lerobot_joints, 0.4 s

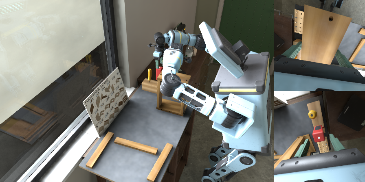R joints 117 26 -89 61 97 -99 36, 605 -215 1100, -3 1 -100, 0 -100 -1, 68. L joints 122 3 -84 83 103 -98 -96, 436 -56 1139, 1 0 -100, -3 100 0, 110. Torso joints 472. Base. Camera 41 1221 2078, 37 -69 -62, -90 -44 -4
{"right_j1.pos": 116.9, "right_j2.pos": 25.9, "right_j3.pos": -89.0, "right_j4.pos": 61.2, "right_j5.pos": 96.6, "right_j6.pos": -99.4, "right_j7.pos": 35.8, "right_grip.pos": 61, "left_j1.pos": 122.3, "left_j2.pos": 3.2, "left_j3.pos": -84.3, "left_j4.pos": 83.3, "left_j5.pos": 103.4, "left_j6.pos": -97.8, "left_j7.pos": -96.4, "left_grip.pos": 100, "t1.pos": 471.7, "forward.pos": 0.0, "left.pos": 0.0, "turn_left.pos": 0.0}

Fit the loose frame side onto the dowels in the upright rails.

{"right_j1.pos": 116.6, "right_j2.pos": 25.8, "right_j3.pos": -89.1, "right_j4.pos": 61.0, "right_j5.pos": 96.6, "right_j6.pos": -99.2, "right_j7.pos": 35.7, "right_grip.pos": 61, "left_j1.pos": 120.9, "left_j2.pos": 2.6, "left_j3.pos": -84.9, "left_j4.pos": 83.3, "left_j5.pos": 102.2, "left_j6.pos": -96.9, "left_j7.pos": -97.5, "left_grip.pos": 100, "t1.pos": 472.3, "forward.pos": 0.0, "left.pos": 0.0, "turn_left.pos": 0.0}
